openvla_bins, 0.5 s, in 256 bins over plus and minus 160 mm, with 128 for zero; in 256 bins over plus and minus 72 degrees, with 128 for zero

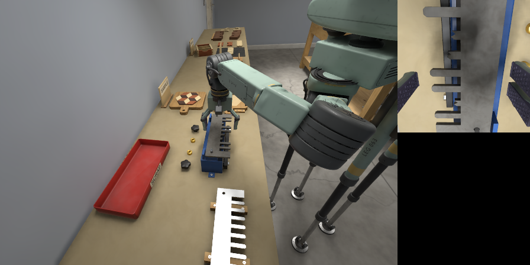R 86 -23 717, 8 76 65, -98 -4 17, 106. Base. Camera 565, -8 -76 -65

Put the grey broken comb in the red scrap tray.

129 134 133 128 128 128 141 128 128 128
